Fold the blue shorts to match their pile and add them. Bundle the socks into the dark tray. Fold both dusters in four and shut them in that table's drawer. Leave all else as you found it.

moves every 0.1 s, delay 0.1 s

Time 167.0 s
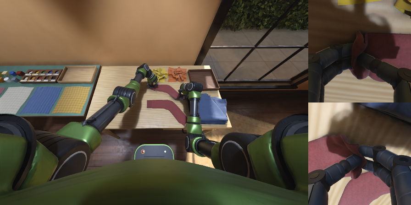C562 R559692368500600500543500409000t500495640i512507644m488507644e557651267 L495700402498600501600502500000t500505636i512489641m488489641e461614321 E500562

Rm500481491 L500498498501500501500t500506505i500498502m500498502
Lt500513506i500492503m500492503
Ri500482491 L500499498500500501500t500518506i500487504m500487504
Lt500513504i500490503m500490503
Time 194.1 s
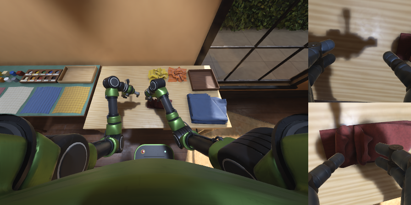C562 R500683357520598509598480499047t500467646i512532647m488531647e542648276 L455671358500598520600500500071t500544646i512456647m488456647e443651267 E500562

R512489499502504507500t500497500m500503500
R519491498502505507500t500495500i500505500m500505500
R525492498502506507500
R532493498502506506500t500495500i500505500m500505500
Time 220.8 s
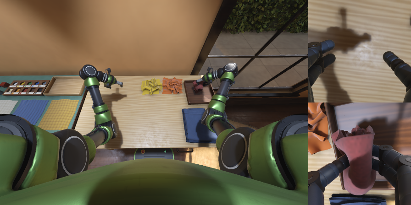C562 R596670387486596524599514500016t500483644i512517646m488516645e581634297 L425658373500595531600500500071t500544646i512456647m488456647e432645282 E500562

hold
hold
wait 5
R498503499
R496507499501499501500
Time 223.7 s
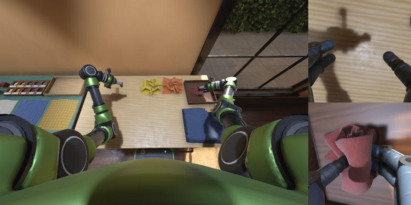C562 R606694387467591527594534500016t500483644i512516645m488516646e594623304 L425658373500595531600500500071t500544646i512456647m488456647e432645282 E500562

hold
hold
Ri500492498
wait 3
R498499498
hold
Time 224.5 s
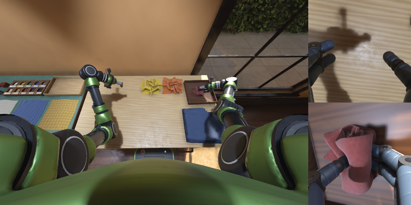C562 R607694387467591527594534500016t500483644i512516646m488516646e595622305 L425658373500595531600500500071t500544646i512456647m488456647e432645282 E500562

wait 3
R500498499
hold
R502497498501500499500
R502497498
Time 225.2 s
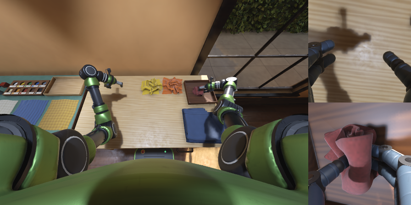C562 R607694387467591527594534500016t500483644i512516646m488516646e595622304 L425658373500595531600500500071t500544646i512456647m488456647e432645282 E500562

R503497498500500498500t500508497i500494498m500495498
R503498499500500498500t500499500i500501500m500502500
R503498499500500498500t500494501i500506501m500506501
R503497499500500498500t500494501i500506501m500506501
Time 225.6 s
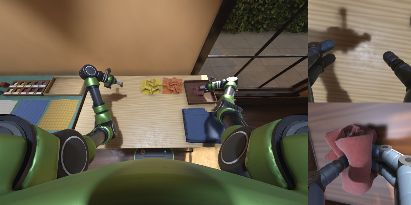C562 R608694387469591527595532500017t500482644i512517646m488517646e595623304 L425658373500595531600500500071t500544646i512456647m488456647e432645283 E500562

R503497499500500498500t500490500i500510500m500510500
R503497499500500498500t500493500i500507500m500507500
R503497499500500498500t500488500i500510500m500509500
R503497498500500498500t500495500i500504500m500504500
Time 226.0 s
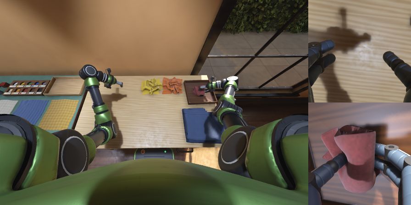C562 R609693387471592527595530500037t500472645i512526647m488526646e595623304 L425658373500595531600500500071t500544646i512456647m488456647e432645282 E500562

R503497498500500498500t500493500i500507500m500508500
R503497498500500498500t500498500i500504500m500505500
R503497499500500498500t500493500i500508500m500509500
R503497499500500498500t500497500i500504500m500504500
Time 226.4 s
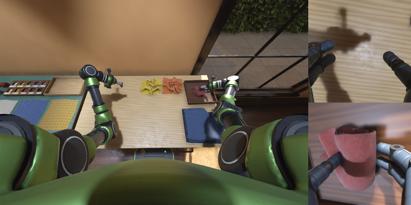C562 R611692387473592527596528500051t500465645i512533647m488533647e594623303 L425658373500595531600500500071t500544646i512456647m488456647e432645282 E500562

R503497499500500498500t500491500i500509500m500509500
R503497499500500498500t500497500i500504500m500504500
Rt500493500i500508500m500508500
R501498499
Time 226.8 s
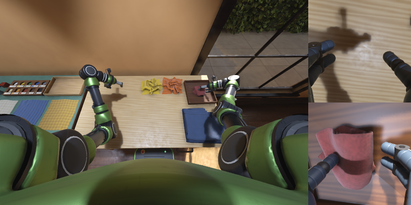C562 R612692387475593527597526500065t500458645i512540647m488540647e594623303 L425658373500595531600500500071t500544646i512456647m488456647e432645282 E500562

R501498499501500499500
Rt500498500
hold
hold
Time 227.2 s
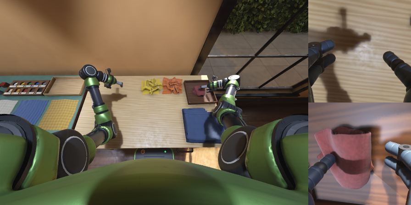C562 R613692387476593528597525500074t500454645i512545647m488545647e594624303 L425658373500595531600500500071t500544646i512456647m488456647e432645282 E500562

R499492499500501498500t500498500i500501500m500501500
R498485499501501496500t500496500i500504500m500504500
R497476498501500493500
R497471497502500492500t500496500i500504500m500504500
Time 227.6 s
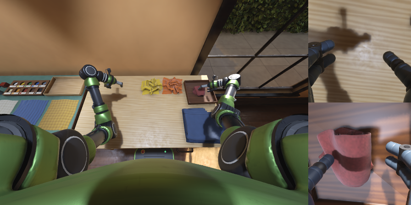C562 R613689387479594528598522500078t500452645i512547647m488547647e593626301 L425658373500595531600500500071t500544646i512456647m488456647e432645282 E500562

R496468497502500491500t500498500
R495468496503500491500t500501500i500499500m500499500
R492470496503500492500i500499500
R489472495503500494500t500503500i500497500m500497500
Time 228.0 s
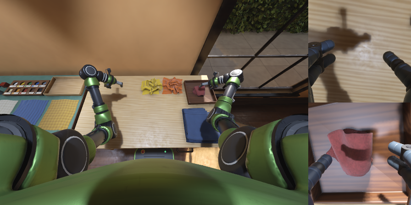C562 R612678386489594531599511500082t500450645i512549647m488549647e588631297 L425658373500595531600500500071t500544646i512456647m488456647e432645283 E500562

R484474493503501495500t500504500m500497500
R479475492503500496500i500497500m500497500
R474476490503500496500t500503500
R471478490503500496500t500507500i500495500m500494500
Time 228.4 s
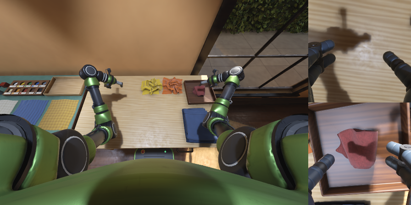C562 R606670384495594534600505500076t500454645i512546647m488546647e583636293 L425658373500595531600500500071t500544646i512456647m488456647e432645283 E500562

R473483490502500496500t500501500i500499500m500499500
R477487492502500497500t500506500i500495500m500495500
R486492495t500499500i500499500m500499500
Rt500499500m500499500
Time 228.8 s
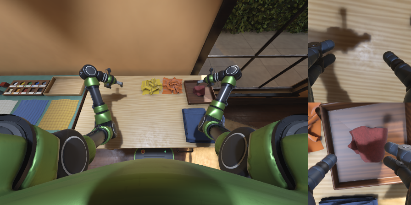C562 R598664382500593537600500500068t500458646i512543647m488542647e578640289 L425659373500595531600500500071t500544646i512456647m488456647e432645283 E500562

Rm500501500
hold
hold
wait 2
R492500499499502501500 L504501499500498499500i500501500m500501500
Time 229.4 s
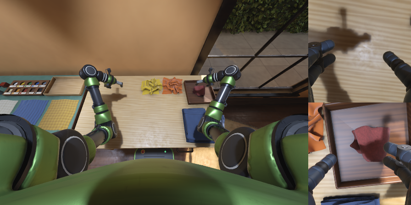C562 R597664381500593537600500500069t500456646i512543647m488543647e577641288 L425658373500595531600500500071t500544646i512456647m488456647e432645283 E500562

R483502499499505501500t500501500m500499500 L509503500499495499500i500500499m500500499
R469504499498509502500t500505500i500497500m500496500 L516506501498491498500t500494499i500504499m500504499
R460505499497512503500t500503500m500497500 L520507502498488497500t500497500i500503500m500503500
R454505499497513504500t500504500i500497500m500497500 L523508503498487497500t500493499i500506500m500506500
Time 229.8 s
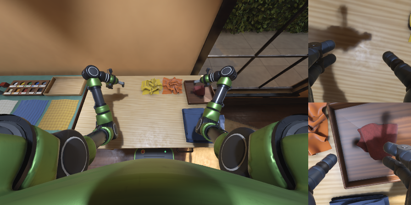C562 R590665381501593536600502493066t500459646i512542647m488541647e574642287 L428660373499596529600499507067t500542646i512458646m488458646e433645282 E500562

R452506498496514504500t500501500i500498500 L525509503498486497500t500488498i500511499m500511499
R452506498497514504500t500504500i500497500m500497500 L525510503498486497500t500498500i500502500m500502500
R452506498497514504500t500501500m500498500 L526509503498486496500i500501500m500501500
R452506499497514504500t500504500i500497500m500497500 L525509503498486496500t500505501i500497501m500497501
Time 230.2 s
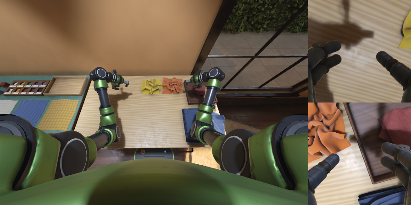C562 R574667381502595531597505476060t500461646i512539647m488539647e567645283 L437663375498596526597496524053t500535645i512465646m488465646e437647279 E500562

R454506499497513504500t500499500i500499500m500499500 L524509502498487497500
R467504499498509503500 L517506501498491498500i500499500
Rt500499500 L509503500499495499500t500501500
hold
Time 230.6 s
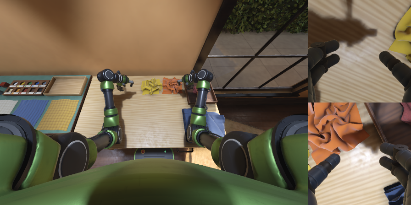C562 R560669381503596527593508463059t500462646i512537647m488537647e561647280 L444666376498597523593493537059t500538645i512462647m488462647e440648278 E500562

hold
R500500499500500500500
hold
R492501499499503501500t500501500i500499500m500499500 L504501500500498499500t500497500i500502500m500502500
R476502499498507502500 L512504501499493498500t500494499i500505499m500505499
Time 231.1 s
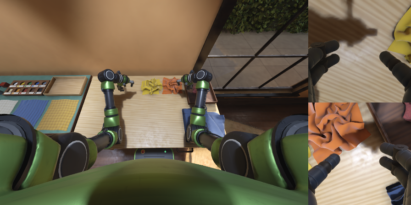C562 R560669381503596527592508463059t500462646i512537647m488537647e561647279 L445666376498597523592493538059t500539645i512462647m488462647e440648277 E500562

R462504499497511503500t500502500i500498500m500498500 L520507502498489497500t500496500i500503500m500503500
R454506498497513503500t500507499i500495499m500495499 L524508503498487497500t500489498i500509499m500509499
R452506498497514504500t500502500i500498500m500499500 L525509503498486497500t500500501i500501500m500501500
R452506499497514504500t500506499i500495499m500495499 L525509503498486497500
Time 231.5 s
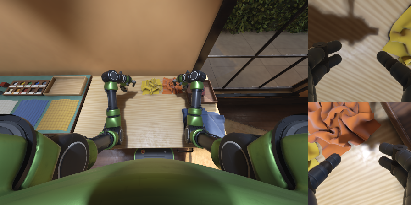C562 R549671381503597524587509452055t500464645i512536647m488535647e557648278 L450668376498598521588492547050t500533645i512466646m488466646e442648277 E500562

R452506499496514504500t500501500i500499500m500499500 L525510503498486497500t500504501i500498501m500498501
R452507499496514504500t500506499i500495499m500495499 L525509503498486497500m500499500
R452506499497514504500t500501500i500499500m500500501 L525509503498486496500t500497499i500501500m500502500
R452506499497514504500t500505500i500496500m500496500 L525509503498486496500t500491498i500506499m500506499
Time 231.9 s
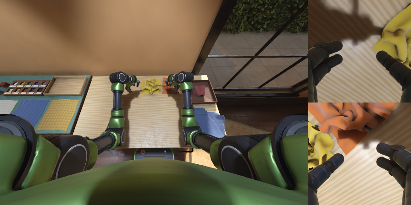C562 R533673381502598518578510438047t500468645i512532646m488532646e552648278 L459672378498598517578490562050t500534646i512467647m488467647e445648276 E500562

R457505498497512504500t500498501i500500501m500499501 L523508502498487497500t500497500i500503500m500503500
R464504498498510503500m500499500 L519507501498489498500t500490498i500508499m500508499
R476503498498507502500 L513504501499492498500t500503501i500499500m500499500
R487501499t500499500
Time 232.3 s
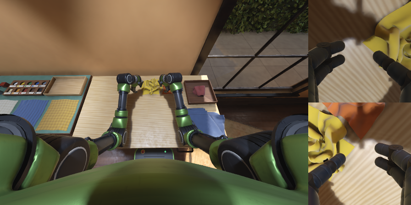C562 R518675380500599515567510426044t500470645i512530647m488530647e548647279 L467675379499599514567490574040t500528645i512471646m488471646e447648276 E500562

Li500497501
L501499499500500500500
hold
Lt500501500
hold
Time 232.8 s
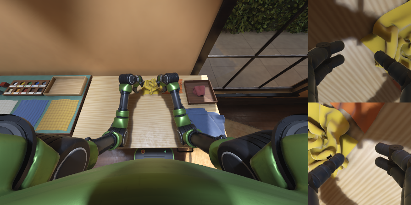C562 R514676380500599513564510424045t500469645i512531647m488530646e547647279 L468676379500599514564489576044t500531645i512470647m488470646e448648276 E500562

hold
R501500499
hold
R501500499
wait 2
R498503501499500500500t500501500i500499500m500499500 L503503501499500500500t500499500m500500501
R495507504498500500500t500503500i500497500m500497500 L506507504498500500500t500497500i500502500m500502501
R491512508496499500500t500505499i500495499m500496499 L510512508496501501500t500495499i500505499m500504500
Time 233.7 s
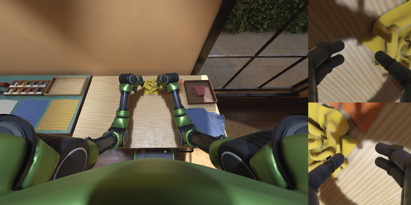C562 R514677381500599513564510424045t500469645i512531647m488530646e547647279 L469676380500599513564490576045t500531645i512470647m488470647e448648276 E500562

R488516511495499499500t500503500i500496500m500497500 L512517510495501501500t500497500i500504500m500503500
R488519511494499499500t500504499i500496499m500497499 L512519510494502501500t500496499i500504499m500504499
R488520510494499499500t500509498i500493499m500493499 L511521509493501501500t500490497i500508498m500508498
R491521508494498500500t500501500i500499500m500500501 L510521507493501501500t500498500i500502500m500502500
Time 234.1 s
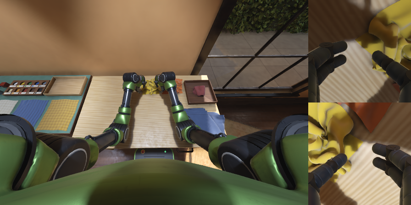C562 R511683384501600506565504424036t500473645i512526646m488526646e545645285 L473682383499600507565496576036t500527645i512474646m488474646e449646281 E500562

R493521506494498500500t500505499i500495499m500496500 L508522505494501501500t500493499i500506499m500506499
R495522503495499500500t500499502i500499501m500499501 L505522503495501500500t500501502i500500501m500500501
R497523502496499499500t500505499i500496499m500496499 L503522502496501500500t500493499i500506499m500506499
R499523500t500499501i500501501m500499500 L501523501t500504501i500498501m500498501
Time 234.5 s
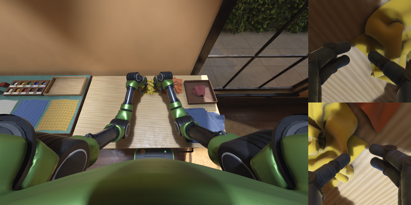C562 R508690386501600499567498425028t500477645i512522646m488523646e543642290 L475690385498600499566502575026t500521644i512479646m488478646e451644286 E500562

R500523499 L500523499t500504501
R500520499t500497501m500501501 L500521499i500496501
R500516498 L500516498
R500509499
